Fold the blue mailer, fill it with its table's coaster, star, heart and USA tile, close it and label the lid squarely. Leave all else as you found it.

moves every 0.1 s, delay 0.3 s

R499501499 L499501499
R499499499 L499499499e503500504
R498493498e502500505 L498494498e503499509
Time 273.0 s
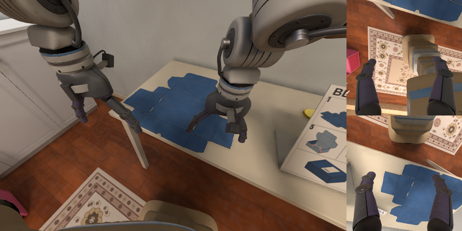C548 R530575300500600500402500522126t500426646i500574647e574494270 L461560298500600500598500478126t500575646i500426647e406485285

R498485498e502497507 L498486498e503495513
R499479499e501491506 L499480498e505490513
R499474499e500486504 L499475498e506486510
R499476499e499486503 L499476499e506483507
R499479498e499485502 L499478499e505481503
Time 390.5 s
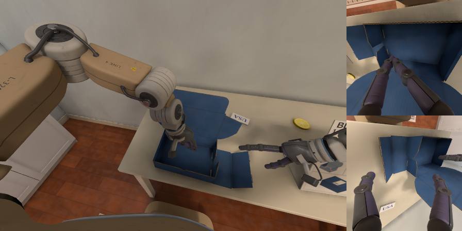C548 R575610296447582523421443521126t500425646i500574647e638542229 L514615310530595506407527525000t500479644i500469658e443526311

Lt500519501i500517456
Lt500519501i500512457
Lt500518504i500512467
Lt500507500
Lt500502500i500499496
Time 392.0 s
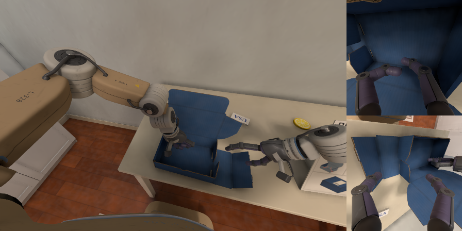C549 R560613299446581523422441521099t500442646i500557647e634546240 L509634318529595506407527525000t500501646i500488609e440539312

R469517486495496501500t500500499i500506499 L498510497
R474513494496497501500 L499506497
R479506506 Lt500505503
R480502512i500503500 L500504496t500506503
R477500511 Lt500507504
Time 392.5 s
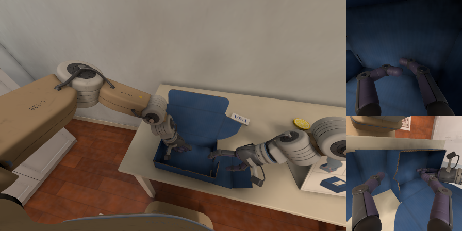C548 R544621296443581514422441521084t500447647i500548647e626551251 L509644320530595507407527525000t500496644i500489608e441545312

R474500507 Lt500508504
R473500502 Lt500508505
R474500496 Lt500509505
R476500491 Lt500509505
R479501489 Lt500510506
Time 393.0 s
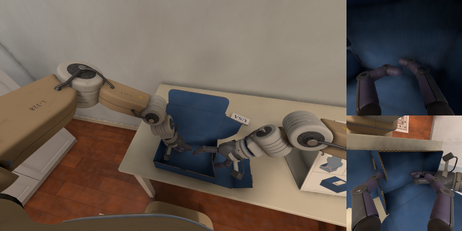C548 R532623300443581511422441522094t500444646i500555647e617554261 L509644320530595507407527525000t500496643i500489608e441546312

R483501488 Lt500511506
R488501488
R492501489 Lt500512507
R495501492 Lt500513507
hold
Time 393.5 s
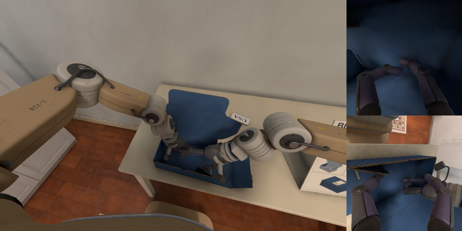C548 R520623297443581512422441521095t500444646i500555647e610556266 L509644320530595507407528525000t500497644i500489608e441546312

R503500501 Lt500514507
R509500508
R517499512 Lt500515507
R523499512
R525500507 Lt500516508
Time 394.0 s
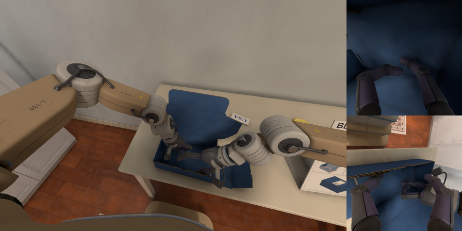C548 R519623295443581512422441521094t500444646i500555647e609557267 L509643320530595507407528525000t500497644i500489608e441546312

R526500503
R524500497 Lt500516508
R522501493e511494492 Lt500517508
R525497490501501500500 L498507497
R532490488503502500500
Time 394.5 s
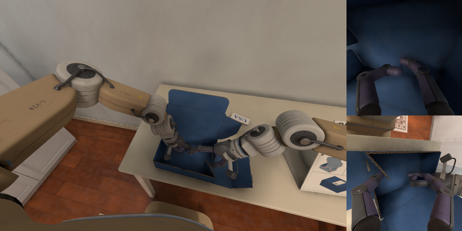C548 R530623301442581512422441521094t500445646i500555647e616555262 L509643320531595507407528525000t500498645i500489608e441545312

R539485493505503500500 L498507497500500501500t500518508
R541484504506504500500
R543487506505504500500 Lt500519508
R546492500504503500500
R546497493
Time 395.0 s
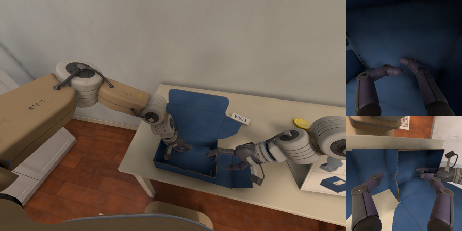C548 R547618297443580517423440521094t500445646i500555647e629550249 L509643320531595506407528525000t500498646i500489608e441545312

R546501488
R533501490 Lt500519507
R514501495 Lt500520507
hold
hold
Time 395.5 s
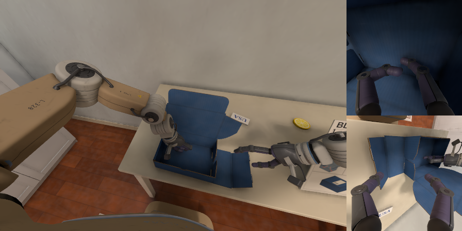C548 R572614297443578524424438521094t500445646i500555647e638546230 L509643320531595506407528525000t500499646i500489608e440545312

hold
R498500498
hold
R500512498501500501500
R501531498501500502500
R497540499501500502500e492518519
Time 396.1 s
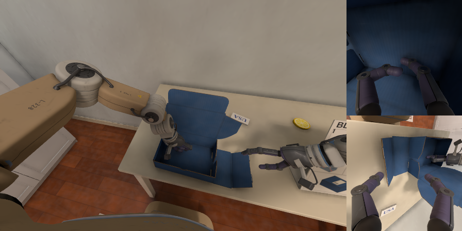C548 R575615296443579524424439521094t500445646i500555647e639545227 L509643320531595506407528525000t500499645i500489608e440545312

R489536501501500502500
R479527504
R472517506
R470509506
R474505505501500501500
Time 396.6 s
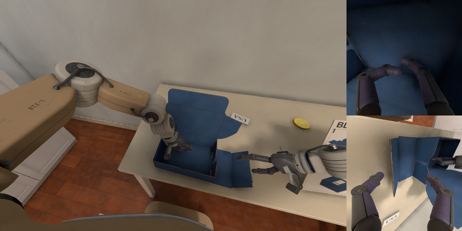C548 R574628297440576525426436520094t500445646i500555647e637551230 L509642320531595506407528525000t500500645i500489608e440545312

R481494503501500504500 Lt500519507
R488480502502500507500
R488469502503500508500 Lt500518507
R483466502503500509500
R477466504502500509500
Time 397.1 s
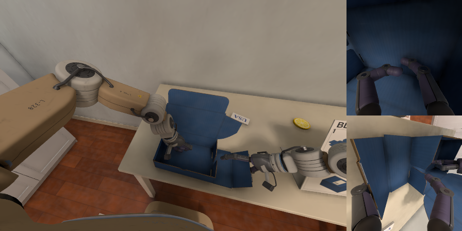C548 R561633300438575525428434519095t500444646i500555647e633557237 L509642320531595506407528525000t500500645i500489608e440545312

R472470506502500508500t500504501
R483483503t500505501
R506502496500500500500
R521521492499500497500t500504500e499501502 Lt500517508
R524534491499500495500
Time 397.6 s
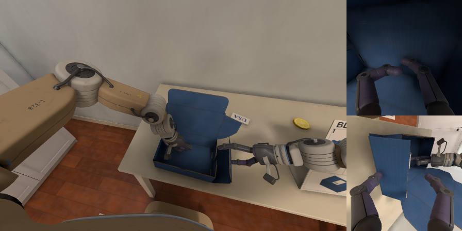C548 R552615303428564529438423517097t500442646i500555647e634554236 L509643320531595506407528525000t500500645i500489608e440545312

R518538494499500494500
R510538496498500494500
R500529498t500499500
R491513500500500500500t500498500
R487497502501500503500
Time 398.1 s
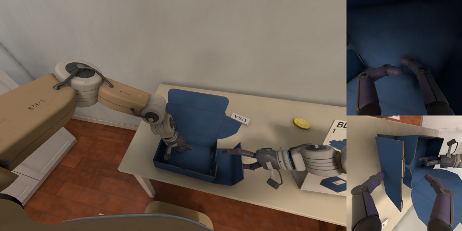C548 R560626300432568528434427517092t500447646i500555647e635555234 L509642320531595506407528525000t500499645i500489608e440545312

R487485502502500505500
R487477501502500506500t500499500
R486473502502500508500 Lt500518508
R483474503503500509500
R480478504503500509500
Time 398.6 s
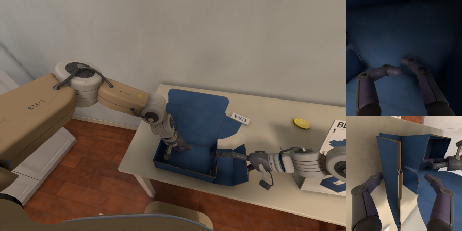C548 R557630301431567528435426517094t500445646i500555647e633559236 L509642320531595506407528525000t500499645i500489608e440545312

R478485504503500509500t500502500 Lt500519507
R476491505503500511500t500503500
R481496503503500509500t500504500
hold
Rt500503501
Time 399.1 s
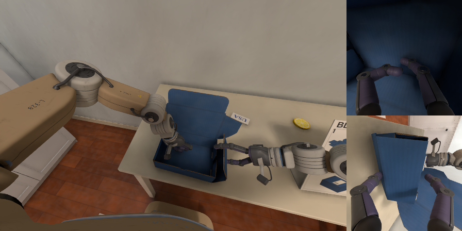C548 R548618304421554530448416514096t500442646i500555647e633559236 L509642320531595506407528525000t500499646i500489608e440545312

R498501499
Ri500499500 Lt500518507
R500502498500500502500t500512500i500488500
R503503497501500506500e495505506
R504507497502500507500i500488500 Lt500517508
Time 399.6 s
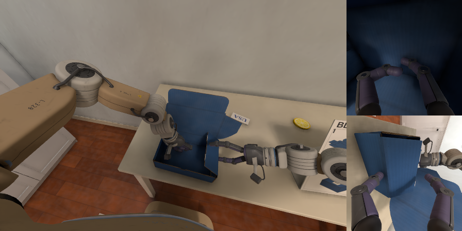C548 R543616305417547532454412512094t500444646i500555647e632562236 L509642320531595506407528525000t500500645i500489608e440545312

R503513498502500505500t500506500i500488500
R500518498501500501500t500505500i500488500
R497521499499500496500t500504500i500488500
R494520500497500489500t500508500i500488500
R491517501495500481500t500511500i500488500
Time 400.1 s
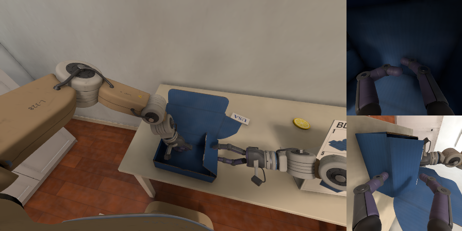C548 R545619304414539532462408510068t500456646i500541647e631564234 L509643320531595506407528525000t500499645i500489608e440545312

R489514501493500476500t500512500i500500499
R488512501493500476500t500499501i500497499 Lt500518507
R488511501493499476500t500501500i500490497
R488512500492499475500t500499500i500490498e466485552
R492510500492499479500t500503499i500493499
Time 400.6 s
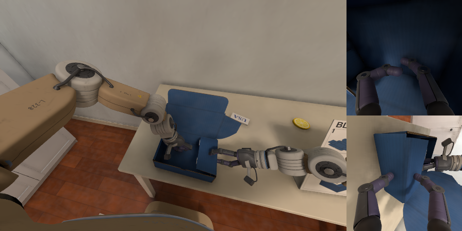C548 R544629305426561529441421516042t500470645i500528647e628563242 L509643320531595507407528525000t500500646i500489608e440545313

R495508500494498486500i500497500
R498507499495498492500
R499505498495498494500
R499505498495498494500t500504500i500496500
R500505498494499494500
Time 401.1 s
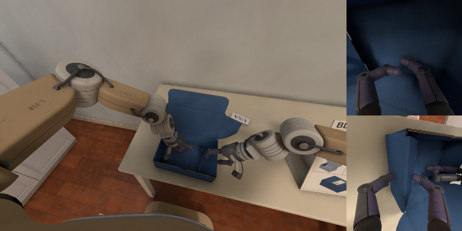C548 R542633305454587518416451522037t500469644i500523645e617556260 L509643320531595506407528525000t500499645i500489608e441545312

R500504498494499494500t500505500i500494499
R500504498495499494500t500506500i500493499
R500504498495499494500t500506500i500492499
R501504498494499494500t500507499i500491499
R501505498492498492500t500508498i500490498
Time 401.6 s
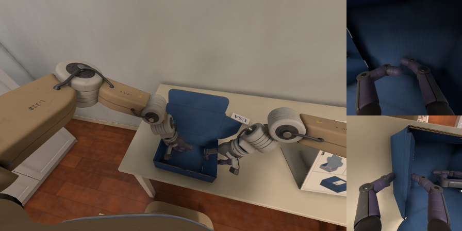C548 R543635305463592508411462524032t500473644i500521645e611553267 L509643320531595506407528525000t500499645i500489608e441545312

R502507497490498489500t500509498i500488497
R502506497491499490500t500508498i500487496
R501505496495500494500t500507498i500485496
R501504496t500508498i500485496
Rt500509497i500485495
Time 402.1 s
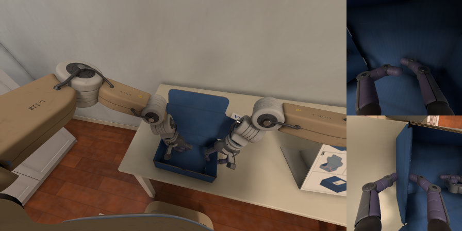C548 R544637305475597495406477525020t500480644i500517645e600551274 L510643320531595506407528525000t500499645i500489608e441545312

Rt500510497i500484494
Rt500511497i500483494
Rt500511496i500482493 L497505497
Rt500512496i500481492 L498498497
Rt500513495i500479491 L499488492
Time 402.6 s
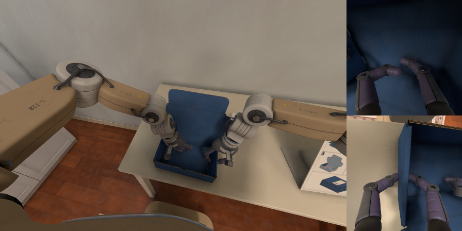C548 R544638305479597491405482526014t500482643i500513644e596550276 L510643320531595506407529525000t500499645i500489608e441545312

Rt500514495i500479491 L504475481
Rt500514495i500478490 L509465470500500499500t500504502
Rt500515494i500478489 L510461465500499494500t500489496e498481501
Ri500476488 L508463464500498489500t500486495
R498502497t500513495i500478489 L507466464500498483500t500488495
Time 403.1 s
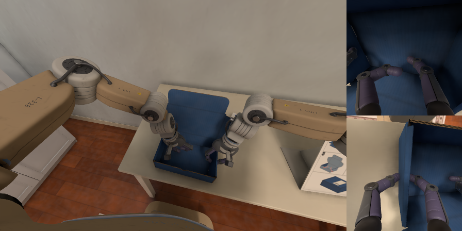C549 R544638304480597491405482526010t500484643i500511644e596550275 L510637316530595506407528525010t500516652i500489608e441542312

Rt500511496i500481491 L511469464500498480500
Rt500510497i500483493 L522479467500498483500t500497498
Rt500508497i500485494 L535489472499498489500
Rt500508498i500487495 L543499478e534512496
Rt500506498i500489496 L544507483500500499500e539511493
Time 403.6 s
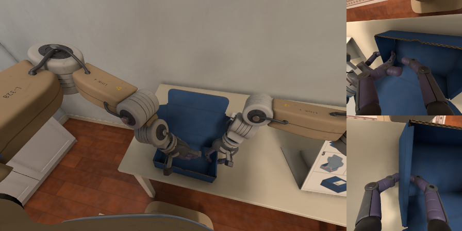C548 R544637305480597491405483526009t500484643i500510644e596550275 L516617299552585508416549523000t500501647i500489608e434536313

Rt500505499i500491497 L534516488e528517493
Rt500503499i500493497 L522521491e516521494
Rt500501500i500495498 L509519495
Rt500501500i500497499 L500514498
Rt500502500i500496499 L496513499
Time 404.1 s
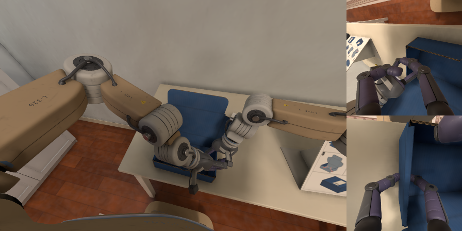C548 R544638305479597491405482526010t500484643i500511645e596550276 L537617289560580509421557521000t500500646i500489608e452541310

Rt500504499i500493498 L495512499t500502502
Rt500505498 L497509498t500505503
Rt500506499i500492498 Lt500508505
Rt500505499i500493498 Lt500510506
R499502496t500503500i500495499 L499505497t500511507
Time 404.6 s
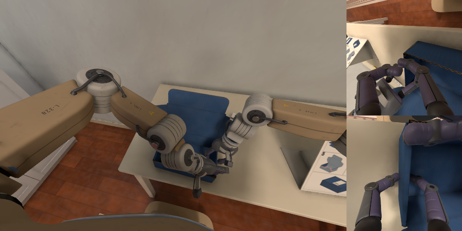C548 R544638305480597491405482526012t500483644i500512645e596550275 L539624289560579509421558521000t500492641i500489608e454548309

Rt500501500i500497499 Lt500512508
Rt500507498i500492497 Lt500514508
R501502496t500517493i500478489 L499504497t500515509
R502502496t500527485i500465477 L500503497
Rt500527484i500464475 L500502497t500516509
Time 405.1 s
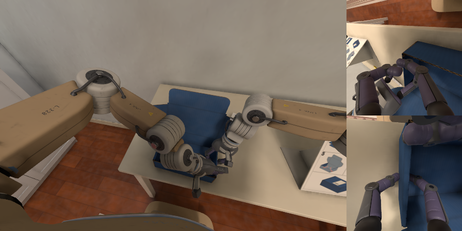C548 R544638305480597491405482526011t500483644i500511645e596550276 L539625289561579509421558521000t500490641i500489608e453548309

R501501497t500526485i500465476 L500501497t500517508
Rt500525486i500465476 L500500498t500518508
L500499498t500518507
Ri500464475 L500499498t500519507
hold
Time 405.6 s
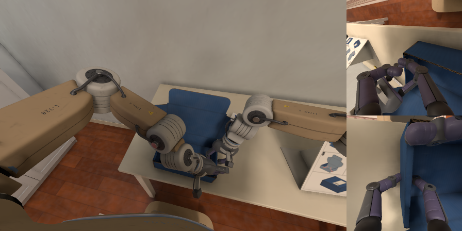C548 R544638304479597491405482526002t500488642i500507644e596550275 L539624288561579509421558521000t500495644i500489608e453547309

L498506499t500515505
L496511499t500513504
L495515499
L495516499
hold
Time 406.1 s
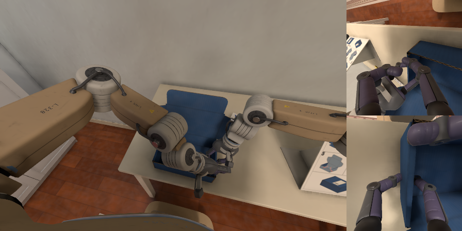C548 R545638305479597491405482526002t500489642i500508645e597550275 L540622288561579509421558521000t500502647i500489608e454547309

L498511498t500519509
Lt500521509
Rt500523487i500463474 Lt500523510
hold
Rt500521489i500466477 Lt500525511
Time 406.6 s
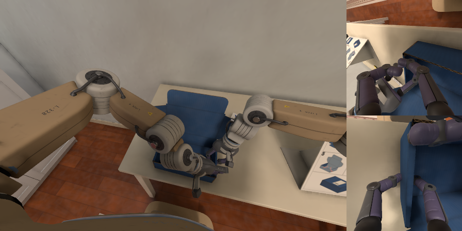C548 R545638305480598491405483526002t500489642i500508645e597550275 L539624289561579509422558521000t500493642i500489608e453549309

R500500496t500510496i500483492 L498511498t500527511
Rt500499500i500500501 L497513498t500528512
R500500497t500498500i500502500 L496515498t500530512
Rt500496499i500504499 L496516498t500531513
Rt500496500i500503499 L497516498t500533513
L497517498t500534514
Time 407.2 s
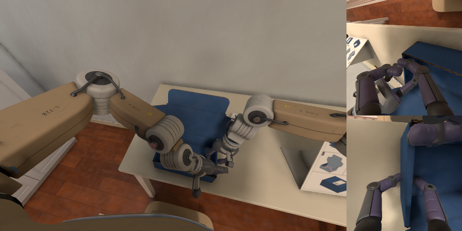C548 R545638305480598491405482526004t500488643i500509646e597550275 L539625289561578509422559521000t500493641i500489608e452549309

Rt500499502i500506501 L497517498t500536515
Rt500498502i500507501 L497517498
Rt500497502i500507501 Lt500543516
Rt500497502 Lt500546516
Rt500497501
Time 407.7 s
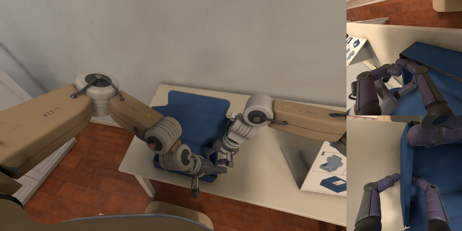C548 R545638305480598491405482526014t500483643i500514645e597550276 L539626289562578509422560521000t500489639i500489608e451551309

Lt500546516
hold
hold
R501500496
R502500496
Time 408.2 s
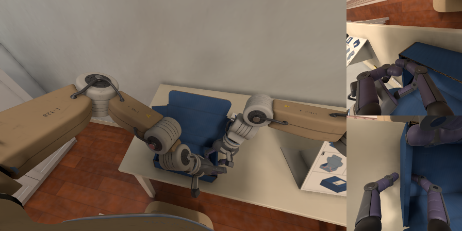C548 R545638305480598491405482526025t500479646i500520646e597550276 L539626289562578509423560521000t500488639i500489608e451551309

R502501497
hold
hold
L497514497
L499509497e504500499
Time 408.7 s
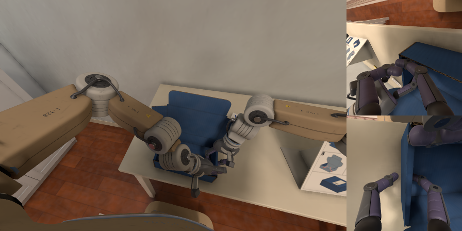C548 R545638305480598491405482526025t500479646i500520646e597550275 L539626289562578508423560521000t500488639i500489608e451551309

L501503496e507495499
L502499496t500541514
L503498497t500540512
L503496497t500537510
L503494497t500534508
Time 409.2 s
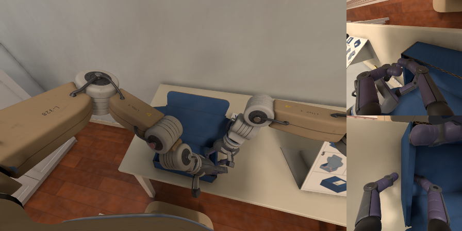C548 R545638305480598491405482526025t500479646i500520646e597550275 L539624289562578508422559521000t500495643i500489608e452549309

L502492498t500527505
L500490498t500521503
L497487498t500511501
L495484498t500510500
R499500496 L496488498t500483497
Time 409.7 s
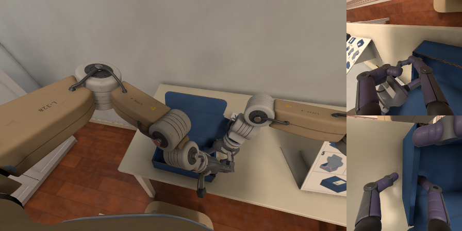C548 R545638305479597491405482526025t500479646i500520646e597550275 L541618288561579508421558521015t500520654i500489608e456544308

Lt500477495
Lt500474493
Lt500484494
Lt500490496
Lt500495498
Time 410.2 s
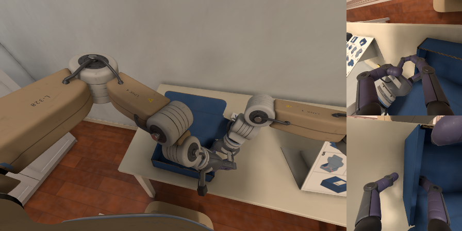C548 R545638304480597491405482526026t500479646i500521646e597550275 L541613288560579509421557521012t500518653i500489608e456539308

hold
hold
L498501497
hold
L498501497
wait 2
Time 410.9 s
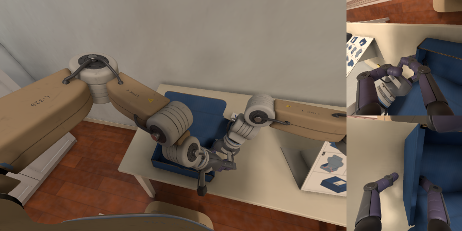C549 R545638304479597491405482526026t500479646i500521646e597550275 L540613288560580509421557521000t500500646i500489608e456539308

hold
R498487497 L479498504e474497508
R498474498e491479508 L460495510
R496468499e491472507 L451494512
R497468498500499499500e491476506 L450495512500499502500
R502471494500499498500e494476502 L453497511500499507500
R508475488501499497500e499476500 L454499509500500512500
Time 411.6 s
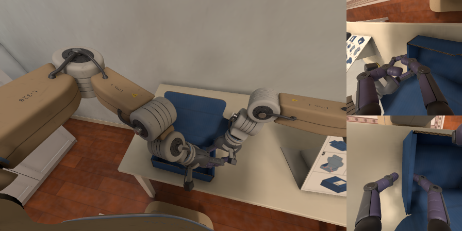C549 R545631305480598491405482526026t500479646i500521646e597545275 L529611291560579509421557521000t500500646i500489608e447537311

R514481482503500496500e506479496 L454500508500501516500
R518487478504500494500e509482495 L452500508499500518500
R520492475504499493500e508487494 L453501508499500519500
R520493475504499493500e510489493 L453502508499500519500
R520493475504499493500e507486493 L454501508499500519500
